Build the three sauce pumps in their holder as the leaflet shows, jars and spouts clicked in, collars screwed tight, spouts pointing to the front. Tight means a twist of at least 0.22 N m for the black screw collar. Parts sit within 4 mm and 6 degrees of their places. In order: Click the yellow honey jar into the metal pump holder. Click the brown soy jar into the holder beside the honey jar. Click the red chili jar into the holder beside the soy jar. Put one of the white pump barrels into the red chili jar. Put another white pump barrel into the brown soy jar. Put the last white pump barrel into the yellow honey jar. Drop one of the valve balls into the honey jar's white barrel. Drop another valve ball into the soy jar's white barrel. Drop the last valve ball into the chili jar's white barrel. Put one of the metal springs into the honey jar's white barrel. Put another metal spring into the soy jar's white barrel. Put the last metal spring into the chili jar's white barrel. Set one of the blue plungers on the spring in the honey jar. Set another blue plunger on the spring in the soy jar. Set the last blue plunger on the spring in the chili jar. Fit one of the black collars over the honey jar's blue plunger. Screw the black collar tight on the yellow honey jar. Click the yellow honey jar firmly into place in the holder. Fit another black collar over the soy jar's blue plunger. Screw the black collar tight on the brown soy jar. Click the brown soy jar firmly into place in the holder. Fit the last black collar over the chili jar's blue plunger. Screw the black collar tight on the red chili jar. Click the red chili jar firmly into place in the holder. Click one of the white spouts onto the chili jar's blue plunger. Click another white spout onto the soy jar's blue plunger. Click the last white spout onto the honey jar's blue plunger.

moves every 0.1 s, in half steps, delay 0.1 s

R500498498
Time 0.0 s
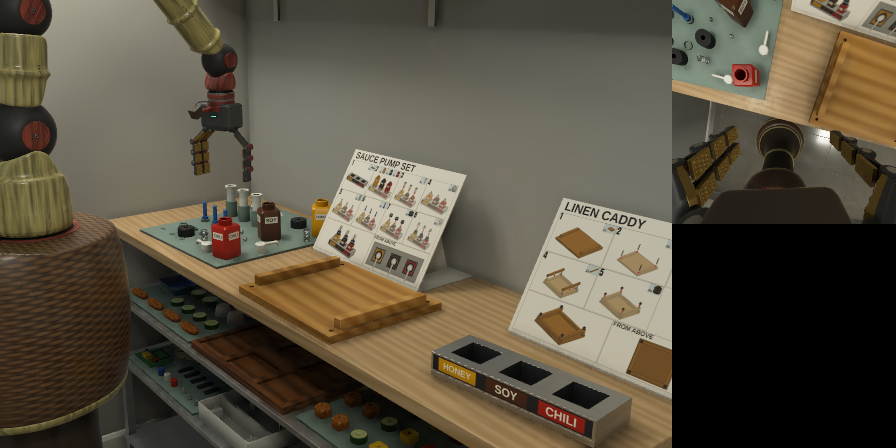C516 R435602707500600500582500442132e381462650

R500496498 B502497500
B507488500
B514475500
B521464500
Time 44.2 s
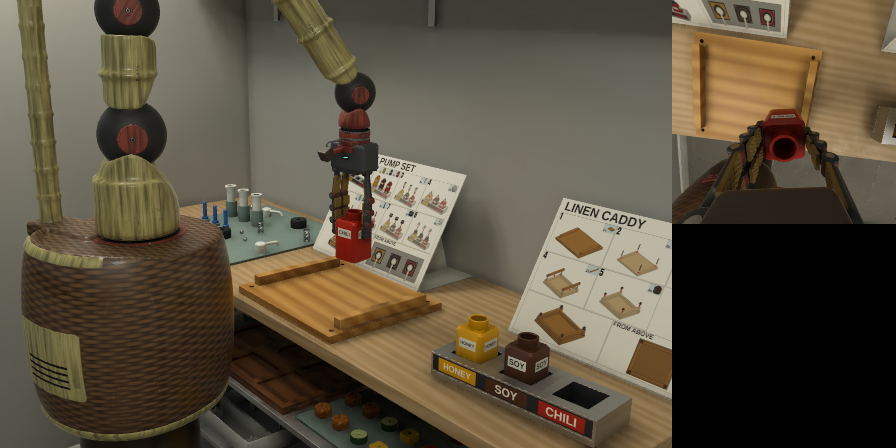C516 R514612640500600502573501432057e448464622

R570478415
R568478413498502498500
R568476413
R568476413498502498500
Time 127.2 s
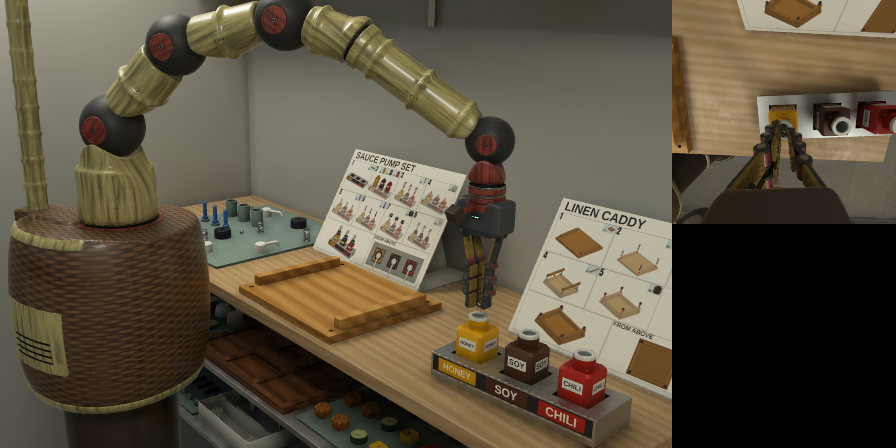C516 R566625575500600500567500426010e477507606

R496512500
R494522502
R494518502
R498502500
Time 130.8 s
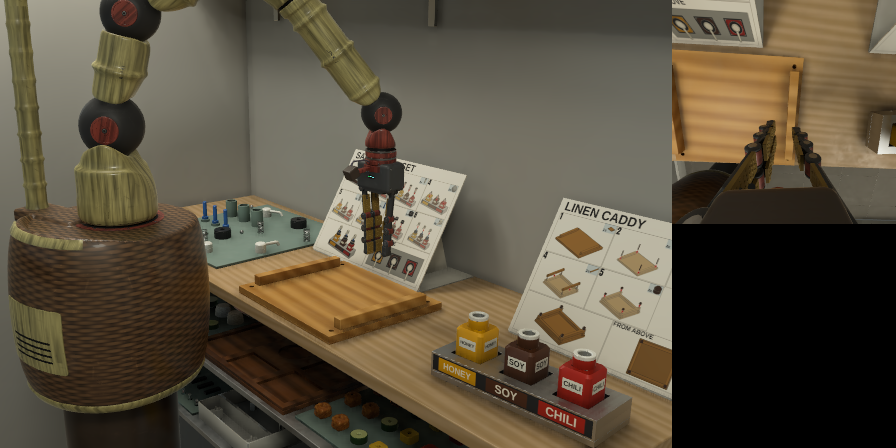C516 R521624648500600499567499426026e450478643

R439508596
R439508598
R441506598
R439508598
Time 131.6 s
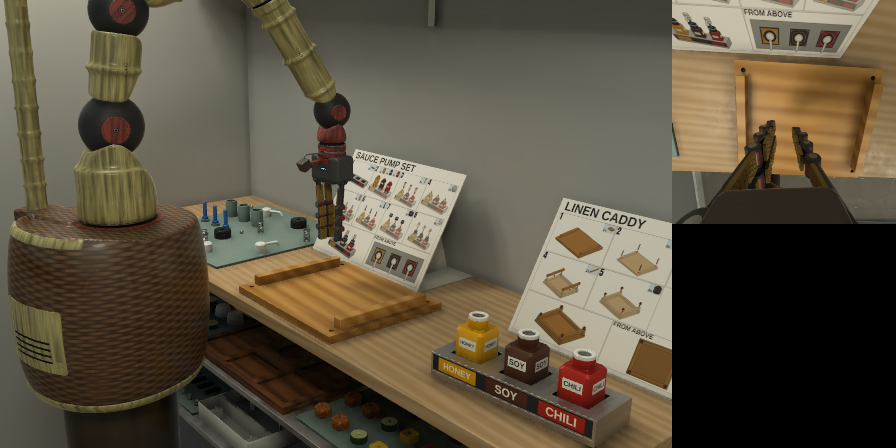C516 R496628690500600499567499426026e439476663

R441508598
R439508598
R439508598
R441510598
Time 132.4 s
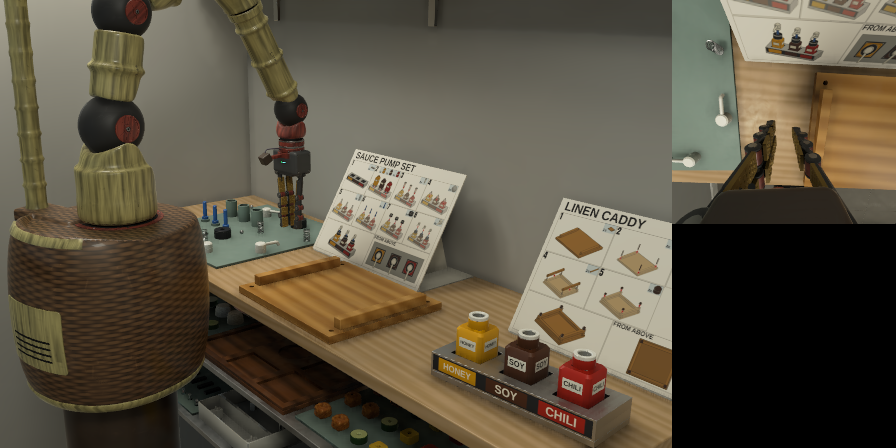C516 R471633732500600499567499426026e430480685

R443508598
R443508598
R443508598
R443508598
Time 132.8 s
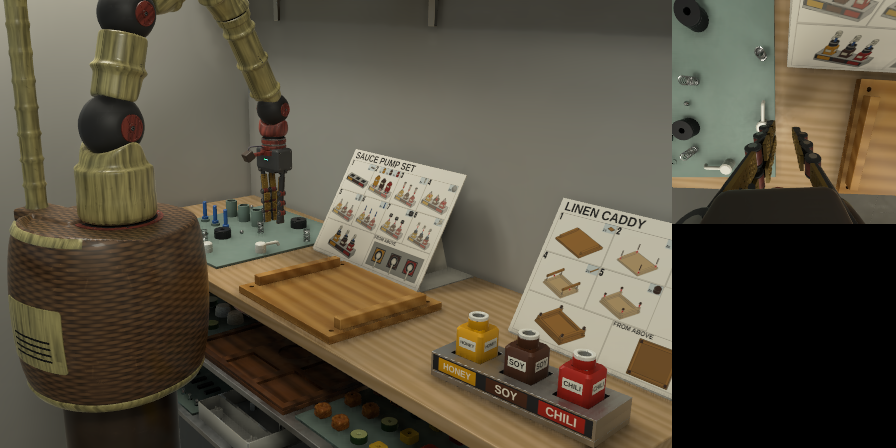C516 R458636752500600499567499426026e424484697

R443510598
R443508598
R443508598
R443508598
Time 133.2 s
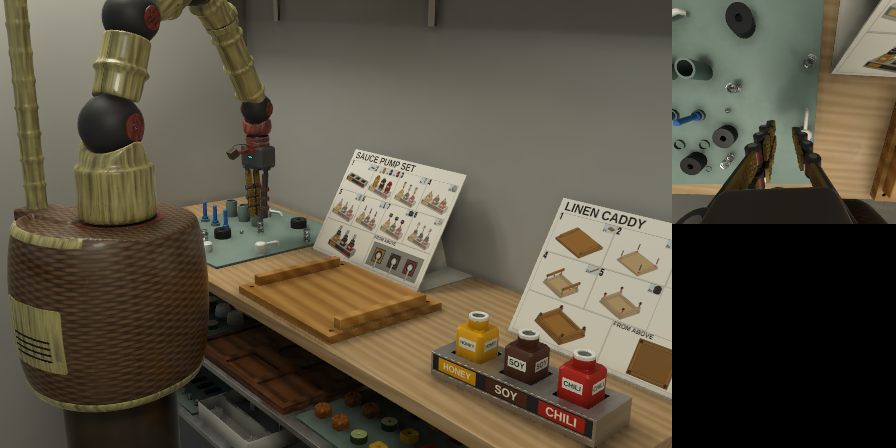C516 R446638773500600499567499426026e418491709

R443510596
R447516590
R454528579
R472540548
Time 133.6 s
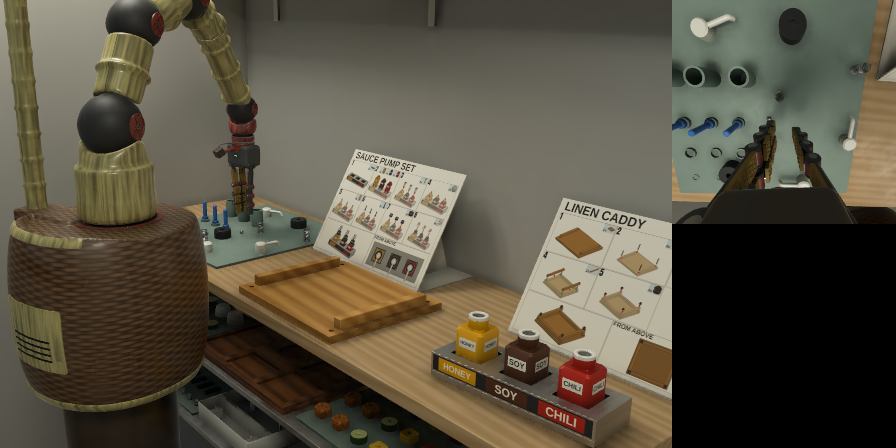C516 R434643793500600499567499426026e413500720

R491544515
R502528498
hold
hold
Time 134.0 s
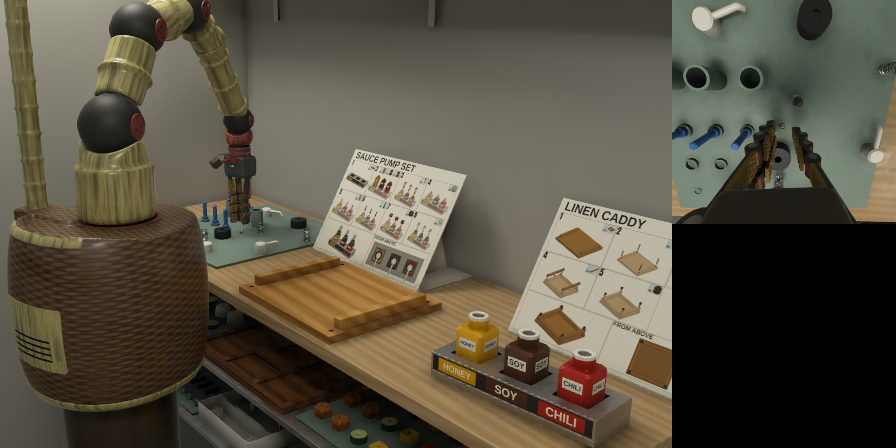C516 R433649795500600500567500426026e413505723

hold
hold
hold
R502498498
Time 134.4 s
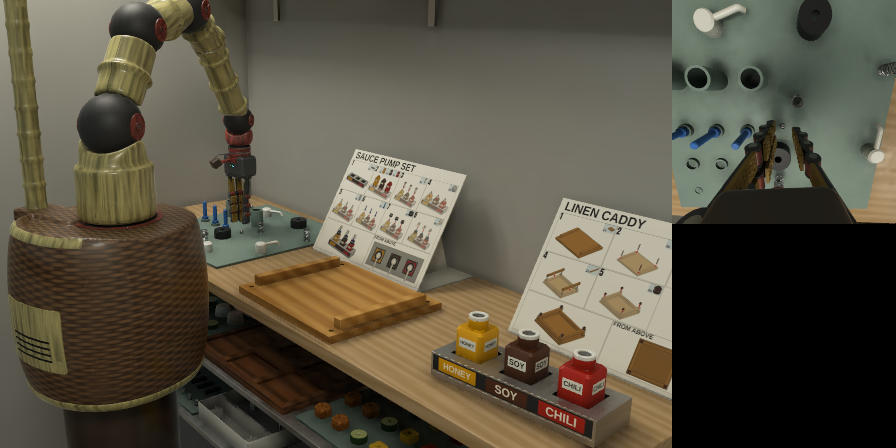C516 R433649795500600500567500426026e413505723

R504498496
hold
R502496496
hold
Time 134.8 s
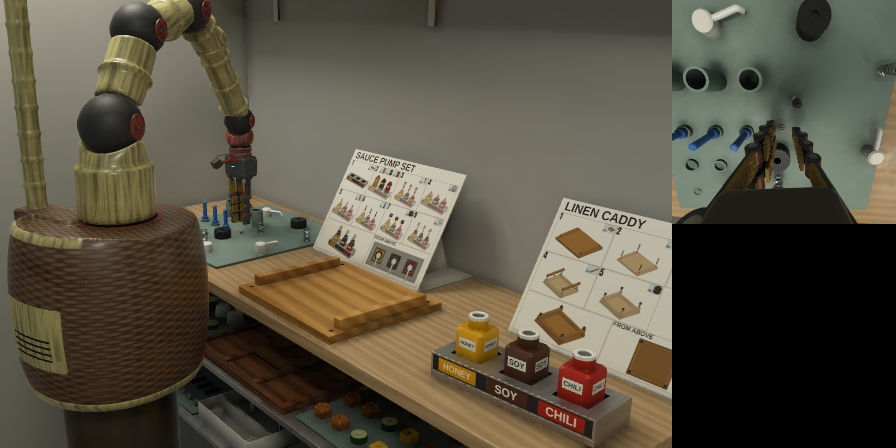C516 R434649795500600500567500426026e413505723

hold
R496516500
R494536502
R494540500
R498528500
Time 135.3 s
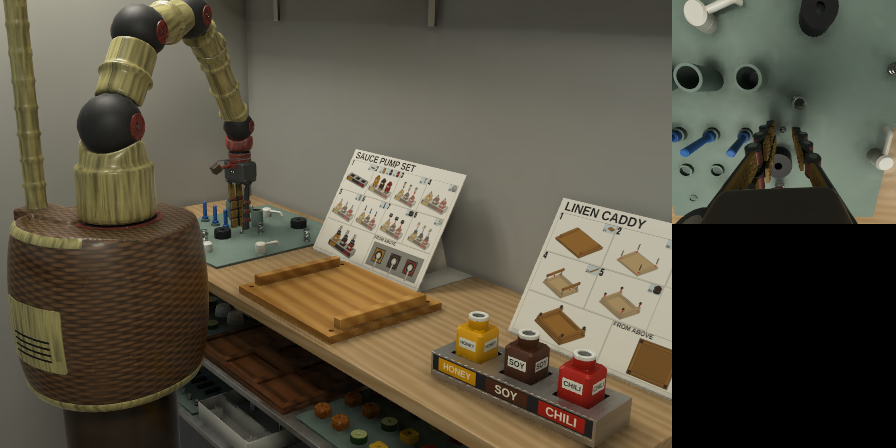C516 R433656796500600500567500426026e413509726

R500512498
hold
hold
hold
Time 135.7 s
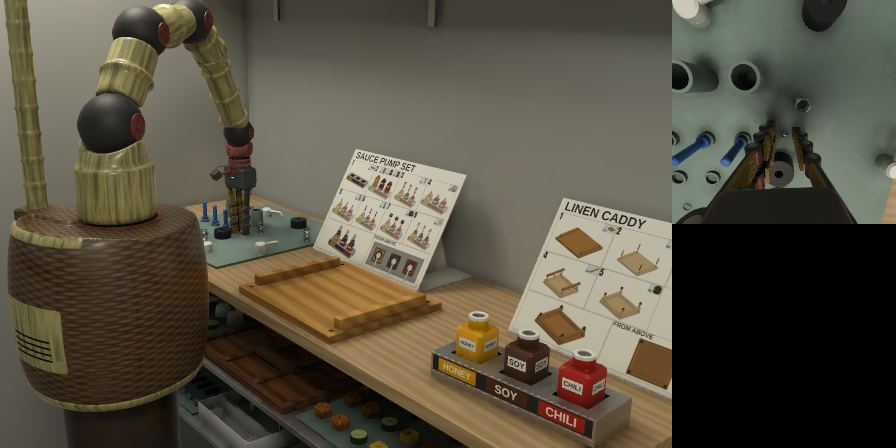C516 R433658796500600500567500426026e414511726

hold
hold
R500496496500500500482
hold
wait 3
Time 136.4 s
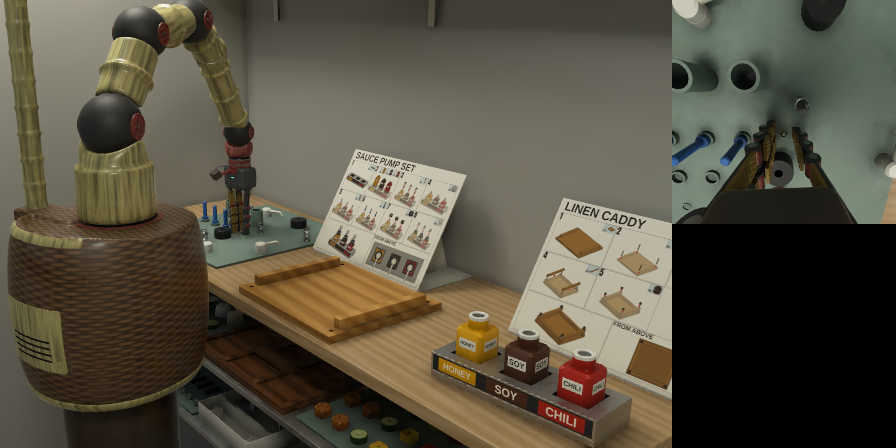C516 R433658796500600500567500426025e414511726

hold
hold
hold
hold
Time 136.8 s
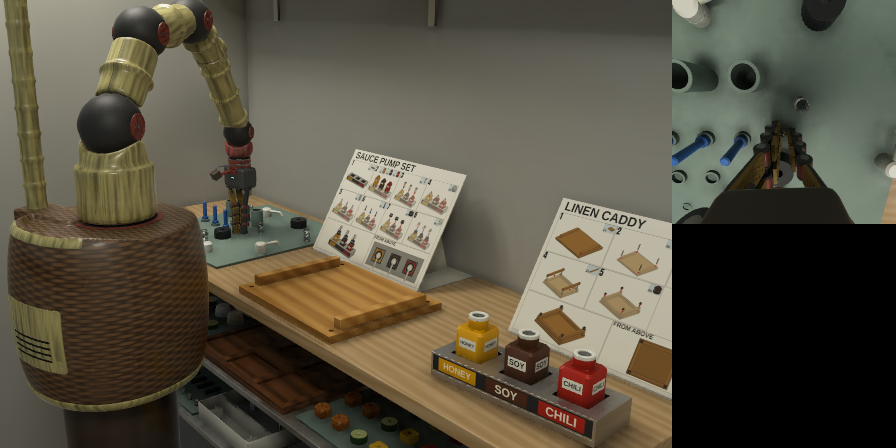C516 R433658796500600500567500426010e414511726

R500496498500500500497
R502484494
R507460484
R523450462
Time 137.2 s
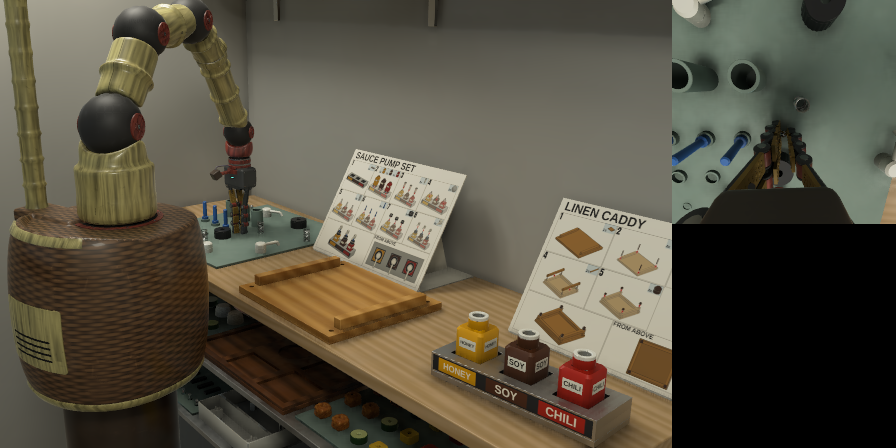C516 R433656795500600500567500426009e414508725

R541460431
R555474408
R559478404
R559480406
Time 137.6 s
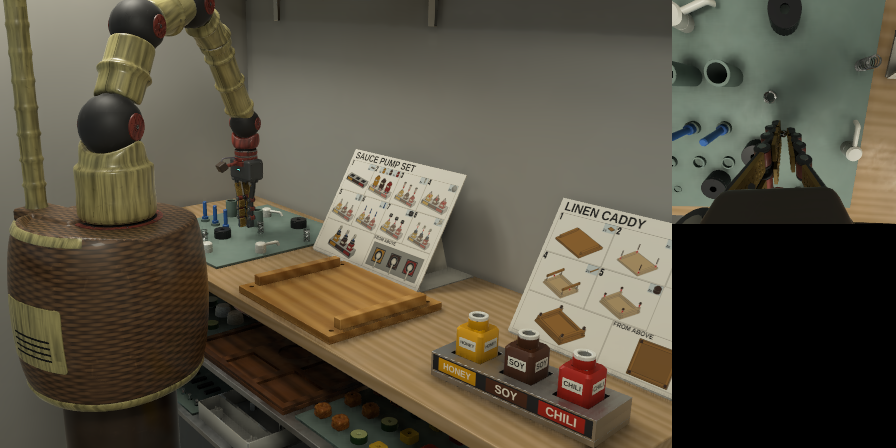C516 R442649780500600501567501426009e419498715

R559480406
R559480404
R559478404
R559480404
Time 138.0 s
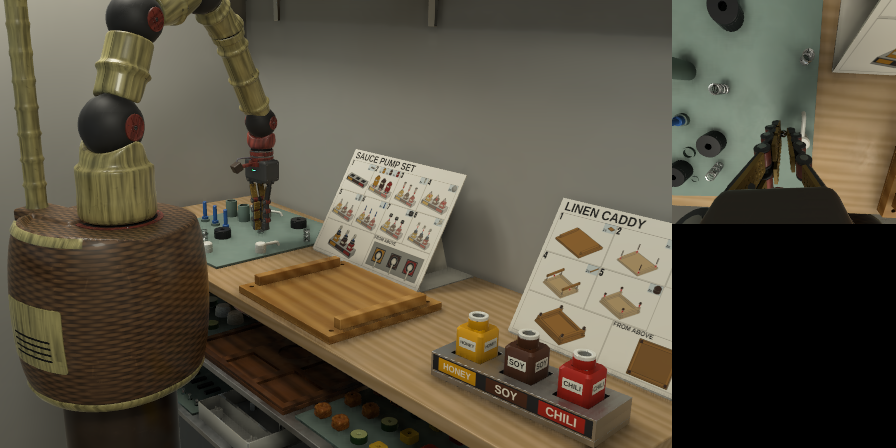C516 R455645761500600501567501426009e426491703

R559480404
R559480404
R559480404
R559482404
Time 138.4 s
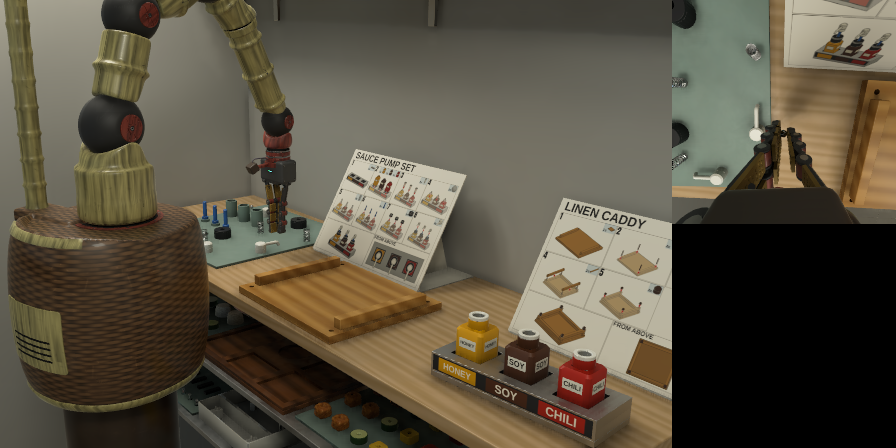C516 R467641741500600501567501426009e431485691

R559484404
R559484404
R559484404
R559484404
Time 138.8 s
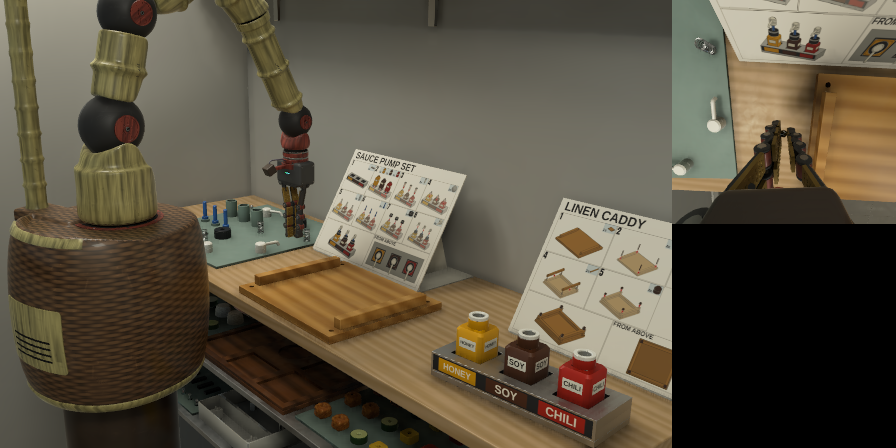C516 R479638721499600501567501426009e437482680

R559486404
R561486404
R561484404
R561484406
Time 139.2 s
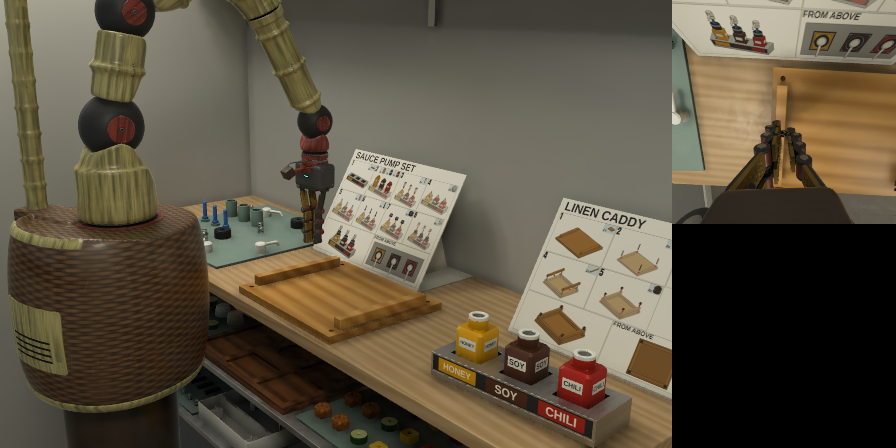C516 R492636701499600501567501426009e442480668

R559484406
R559484406
R559484406
R557484406
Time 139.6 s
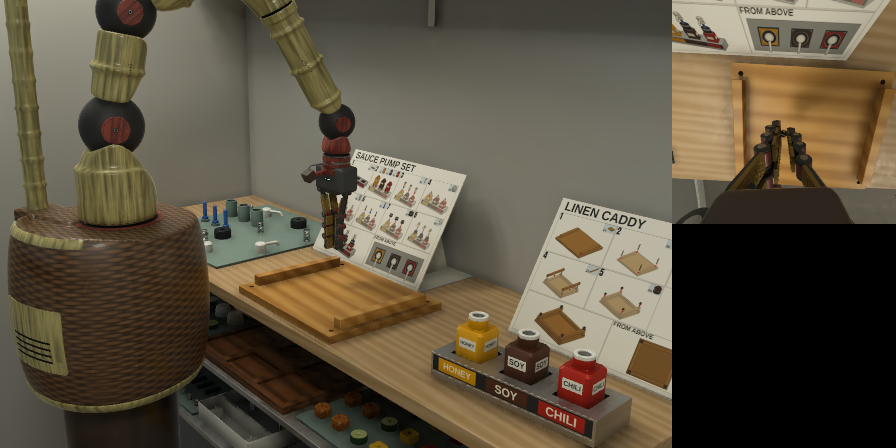C516 R505633681499600501567501426009e447479658

R557484404
R559484404
R559486406
R559484406
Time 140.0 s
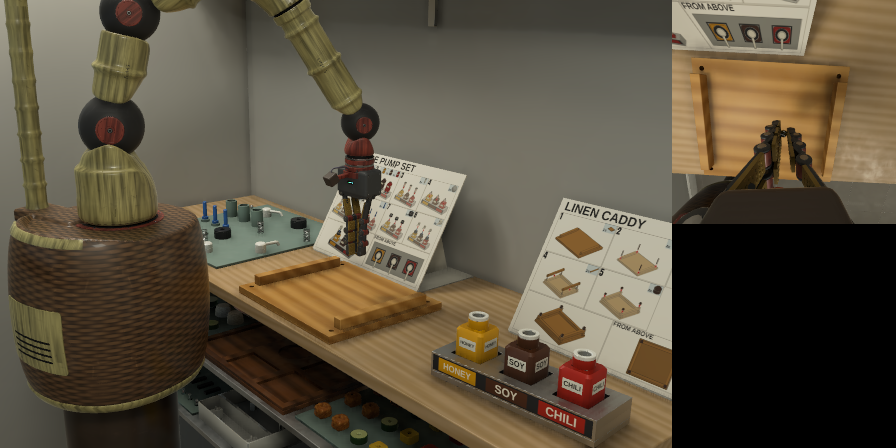C516 R517631661499600501567501426009e453481648

R559484406
R559484404
R557486404
R559484406
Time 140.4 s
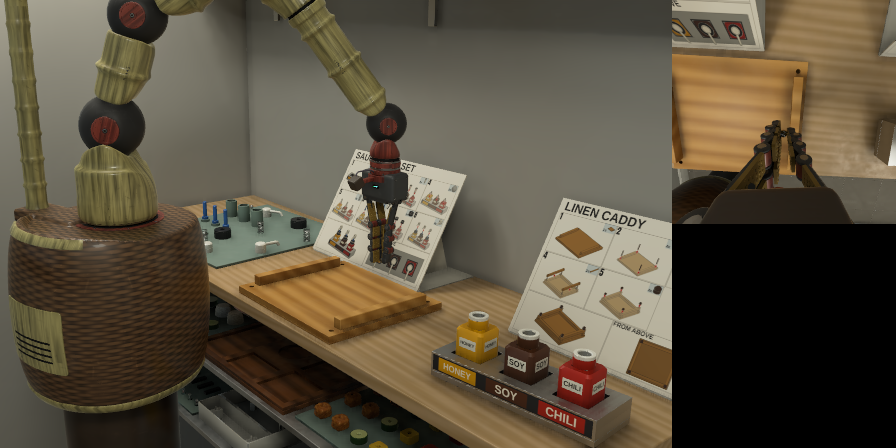C516 R530628641500600501567501426009e458483638

R559484406
R559484406
R557484406
R557484406
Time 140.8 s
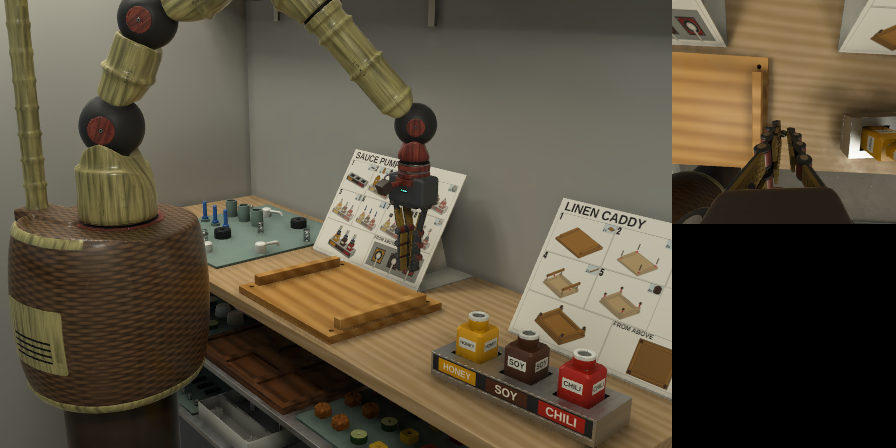C516 R542626621499600500567501426009e465488628

R555484406
R555484406
R557484406
R557484406
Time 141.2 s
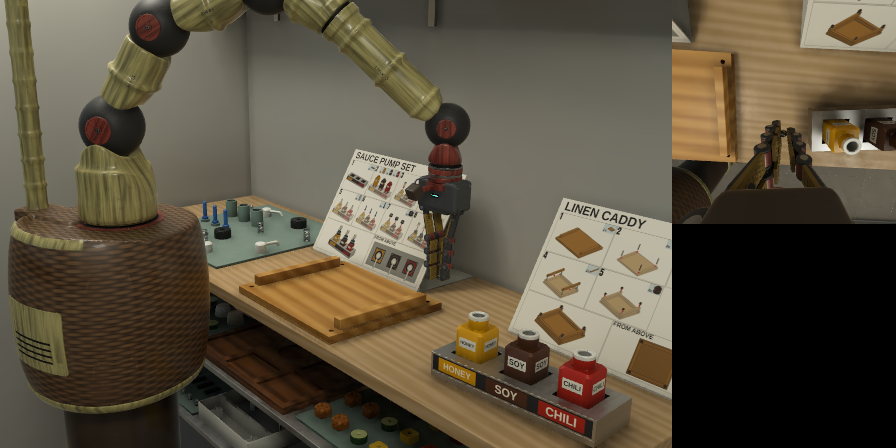C516 R555623601499600500567501426009e471495618

R557484406500500498500
R555484406
R555486408
R555484408
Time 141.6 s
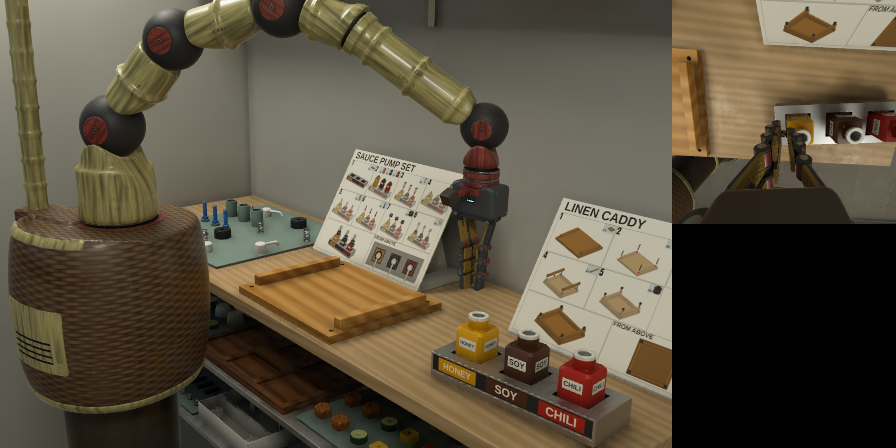C516 R567620581499600501567501426009e478507608

R557484406
R552490412
R546500421
R537510438
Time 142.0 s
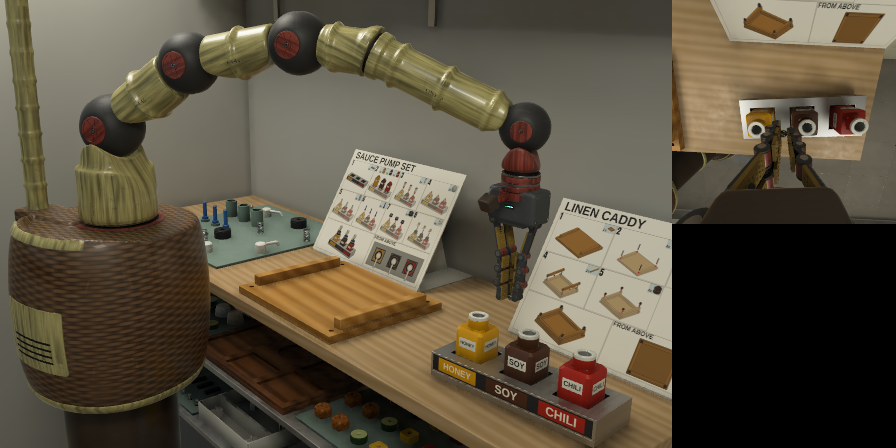C516 R580618562499600501567501426009e486525598

R519528465
R503540490
R494526504
R494504504
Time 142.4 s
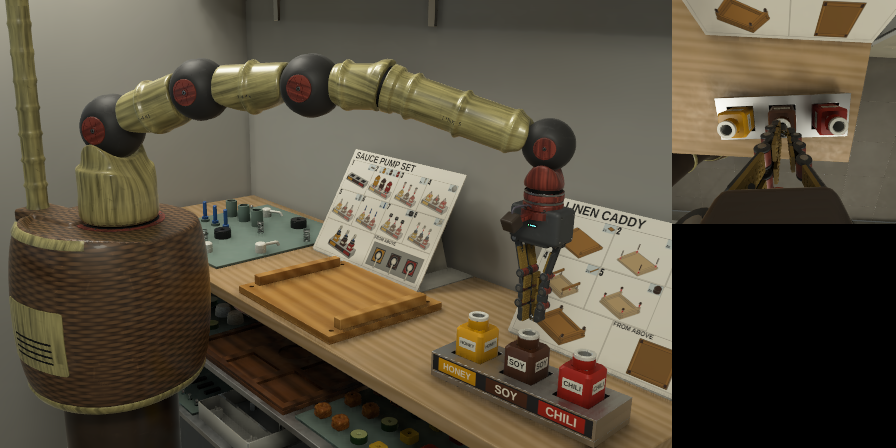C516 R584625555499600501567501426009e488535595

Re506542498
hold
hold
R496512500
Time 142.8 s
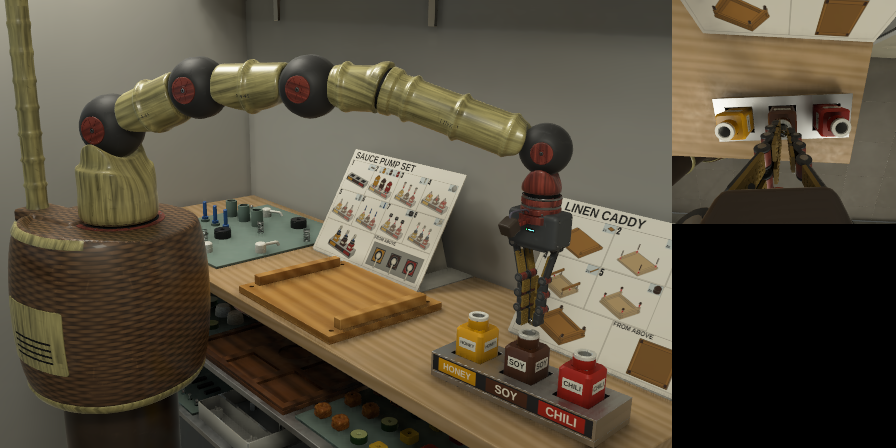C516 R584625555500600500567500426009e488535595

R494524500
R494520502
R496502500
hold
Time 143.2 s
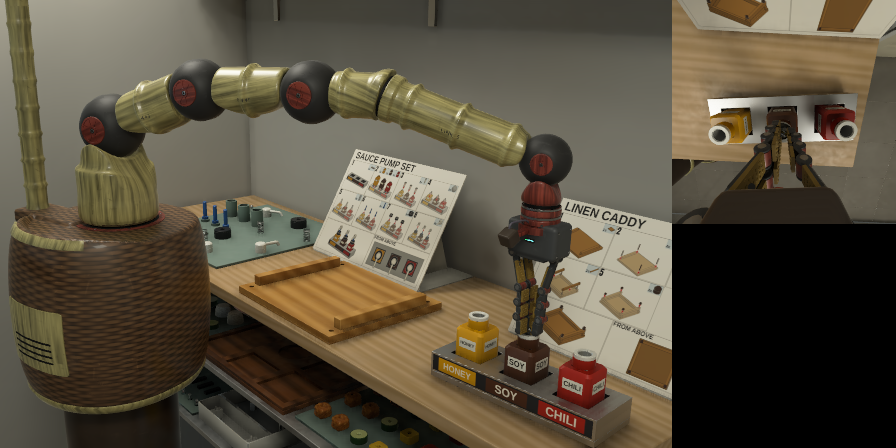C516 R584629555500600500567500426009e489537595

hold
hold
R494496502
R490494501
R488494503
